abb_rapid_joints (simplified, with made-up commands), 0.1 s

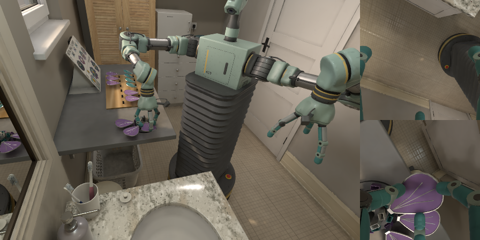R joints 96 30 -105 106 -114 79 -128, 498 -85 83, 10 15 -98, 99 1 10, 52, tips 0 -32 146, 31 17 146, -30 17 146. L joints 115 79 -88 104 -141 151 -100, 373 478 275, 0 0 -100, 40 -91 0, 142, tips 0 82 147, 71 -41 147, -71 -41 147. Torso joints 348. Base. Camera 985 470 645, -65 -50 -58, -65 75 9
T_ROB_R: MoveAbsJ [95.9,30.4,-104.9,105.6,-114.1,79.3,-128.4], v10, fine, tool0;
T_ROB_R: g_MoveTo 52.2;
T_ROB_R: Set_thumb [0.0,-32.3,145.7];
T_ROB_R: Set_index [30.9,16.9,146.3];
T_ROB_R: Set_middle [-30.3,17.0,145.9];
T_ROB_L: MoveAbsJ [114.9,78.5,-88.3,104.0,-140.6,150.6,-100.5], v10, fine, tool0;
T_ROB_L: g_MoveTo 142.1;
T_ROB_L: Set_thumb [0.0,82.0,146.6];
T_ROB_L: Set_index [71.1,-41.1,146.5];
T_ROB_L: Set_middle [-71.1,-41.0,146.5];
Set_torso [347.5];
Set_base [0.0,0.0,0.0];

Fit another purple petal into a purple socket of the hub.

T_ROB_R: MoveAbsJ [94.9,30.1,-105.2,105.2,-114.9,78.5,-127.9], v40, fine, tool0;
T_ROB_R: g_MoveTo 37.8;
T_ROB_R: Set_thumb [0.0,-23.7,143.2];
T_ROB_R: Set_index [16.7,9.5,141.7];
T_ROB_R: Set_middle [-16.7,9.7,141.4];
Set_base [0.1,-0.1,0.0];
